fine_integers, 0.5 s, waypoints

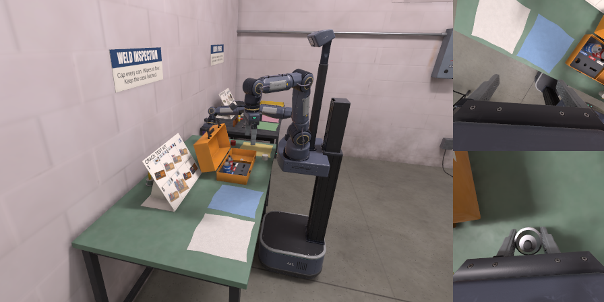R 720 -133 80, 5 41 -91, 99 -13 0, 44. L 296 570 402, 0 0 -100, 36 -93 0, 110. Base. Camera 148 1643 804, 21 -89 -40, -97 -24 2
72015,-13348,8039,-21238,-18593,-4553,4360,29627,56951,40198,30851,5783,-45,11000,0,0,0

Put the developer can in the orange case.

71865,-13398,10042,-21237,-18542,-4566,3861,29641,56960,40177,30852,5783,-48,11000,2,1,0
